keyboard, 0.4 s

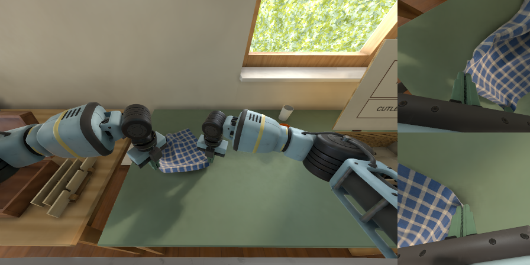R 53 499 333, 0 100 0, 94 0 -35, 2. L -159 429 262, 0 100 -1, 60 1 80, 2. Base. Head 0 45. Camera 529, 0 70 71, 100 0 0

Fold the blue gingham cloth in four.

R> d11 r45 w5 e5 x1 L> d3 r33 w23 e2 z2
